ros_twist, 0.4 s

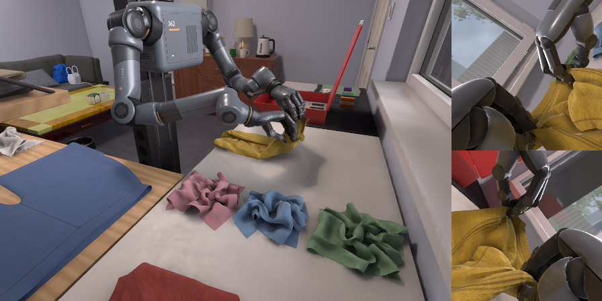R 627 -117 854, 55 20 -81, 46 74 49, 0, tips 17 44 120, 25 59 124, 6 61 125, -13 55 121. L 610 19 882, 57 -5 -82, -65 58 -49, 0, tips 16 -47 120, 25 -60 125, 6 -59 124, -13 -54 121. Base. Camera 840 -844 1199, -46 75 -47, 85 52 0

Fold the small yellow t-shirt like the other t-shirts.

right_twist: {linear: {x: 0.001, y: 0.000, z: -0.001}, angular: {x: 0.00, y: 0.00, z: 0.00}}
right_gripper: {position: 0.000}
right_thumb: {thumb_x: 0.000, thumb_y: 0.000, thumb_z: 0.000}
right_index: {index_x: 0.000, index_y: 0.000, index_z: 0.000}
right_middle: {middle_x: 0.000, middle_y: 0.000, middle_z: 0.000}
right_ring: {ring_x: 0.000, ring_y: 0.000, ring_z: 0.000}
left_twist: {linear: {x: 0.000, y: 0.000, z: 0.000}, angular: {x: 0.00, y: 0.00, z: 0.00}}
left_gripper: {position: 0.000}
left_thumb: {thumb_x: 0.000, thumb_y: 0.000, thumb_z: 0.000}
left_index: {index_x: 0.000, index_y: 0.000, index_z: 0.000}
left_middle: {middle_x: 0.000, middle_y: 0.000, middle_z: 0.000}
left_ring: {ring_x: 0.000, ring_y: 0.000, ring_z: 0.000}
cmd_vel: {linear: {x: -0.046, y: 0.000}, angular: {z: 0.001}}
